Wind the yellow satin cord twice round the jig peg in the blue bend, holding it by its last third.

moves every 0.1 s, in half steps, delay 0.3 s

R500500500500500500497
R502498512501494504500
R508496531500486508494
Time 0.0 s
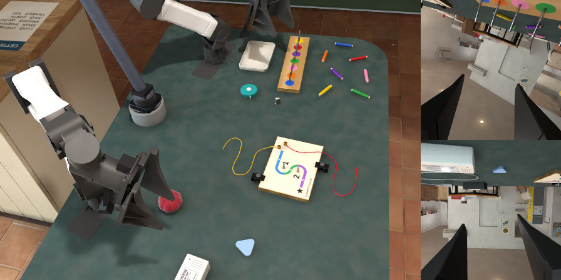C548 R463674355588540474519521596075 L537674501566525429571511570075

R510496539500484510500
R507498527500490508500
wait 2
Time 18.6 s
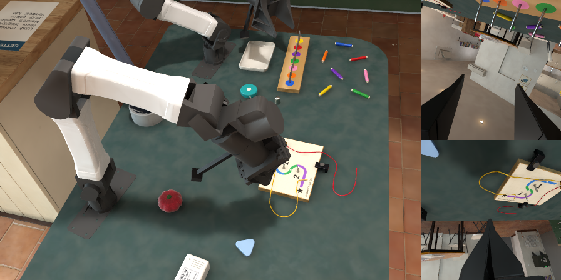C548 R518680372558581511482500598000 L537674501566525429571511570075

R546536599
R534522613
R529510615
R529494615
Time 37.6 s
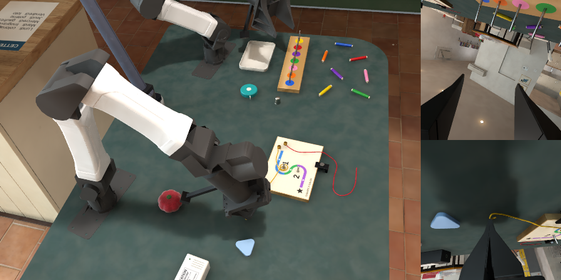C548 R504703367552586499501500600000 L537674501566525429571511570075

R493498487500500500520
hold
R495500497
R498500500
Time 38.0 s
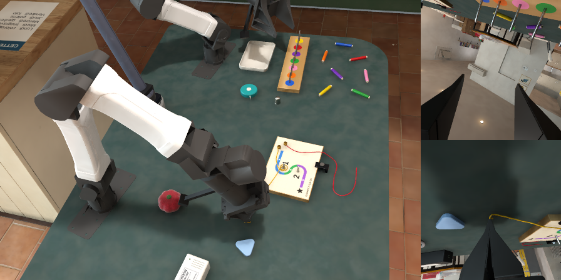C548 R503703365552586499501500600000 L537674501566525429571511570075

hold
hold
R498478500500502498510
R494454501500506498529
R488426500499512496500
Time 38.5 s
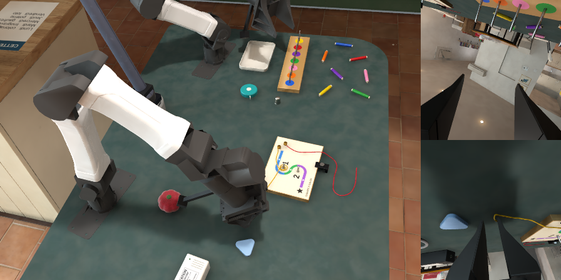C548 R503703365551586499502500600020 L537674501566525429571511570075

R479410498499516494518
R469402498498518492500
R461406499501518494508
R463424499501514496500
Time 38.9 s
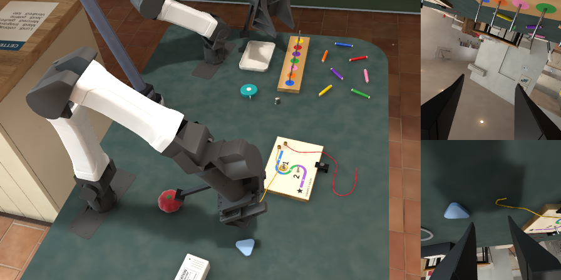C548 R501693365553585496507500600060 L537674501566525429571511570075

R469446500499510496500
R482468500500506498500
hold
R498496500
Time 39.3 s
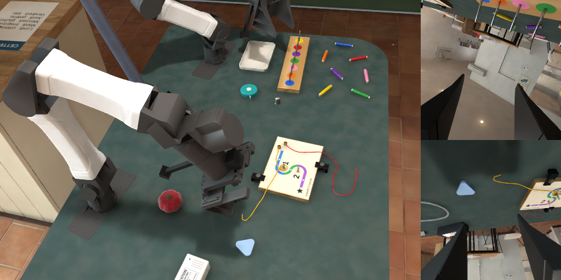C548 R495677364556582491517500599075 L537674501566525429571511570075

hold
hold
hold
hold
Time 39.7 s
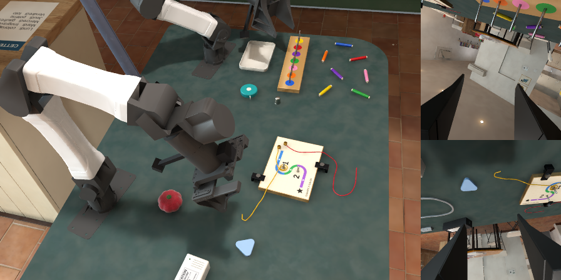C548 R493674365556582490518500598075 L537674501566525429571511570075

hold
hold
hold
hold
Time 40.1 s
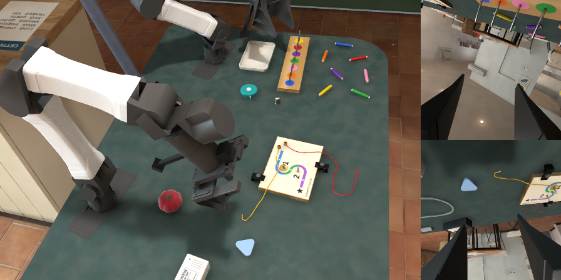C548 R493675365556582490518500598075 L537674501566525429571511570075

hold
hold
hold
hold
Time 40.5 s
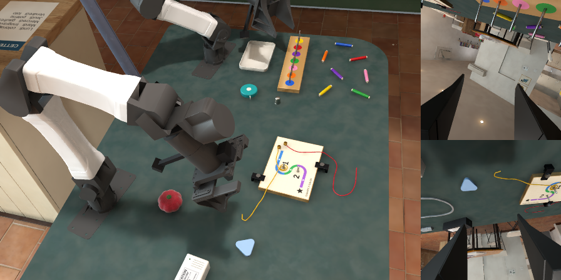C548 R493675365556582490518500598075 L537674501566525429571511570075

done
